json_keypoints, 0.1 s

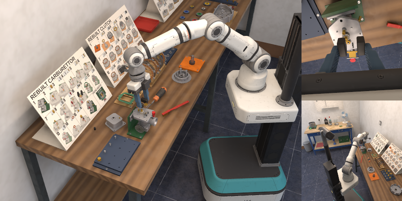R 647 290 1025, -16 12 -98, -61 -80 0, 47. Base. Camera 681 1540 2119, -4 -75 -66, -100 5 0
{"arm": {"points": [665.9, 276.2, 1142.3, 667.1, 316.8, 1024.6, 626.7, 263.9, 1024.7]}, "base": [0.0, 0.0, 0.000]}

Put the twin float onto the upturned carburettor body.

{"arm": {"points": [671.7, 292.0, 1133.9, 665.6, 329.0, 1016.2, 636.4, 278.1, 1016.4]}, "base": [0.3, 0.0, 0.000]}
